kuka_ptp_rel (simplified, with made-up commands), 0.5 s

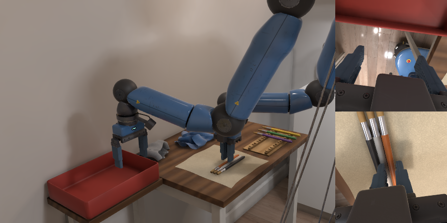R joints -33 8 82 0 -90 -58, 422 7 29, 0 0 -100, 100 2 0, 19. L joints 25 19 90 0 -109 -25, 504 409 156, 0 0 -100, 0 -100 0, 94. Torso joints 738. Base. Camera -393 1121 702, 67 -66 -33, -71 -70 -5

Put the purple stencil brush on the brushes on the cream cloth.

R: PTP_REL {A1 0.23, A2 -0.58, A3 5.34, A4 0.00, A5 -4.80, A6 -0.23}
R: GRIP(24.1)
L: PTP_REL {A1 0.00, A2 0.04, A3 -0.08, A4 0.00, A5 0.03, A6 0.00}
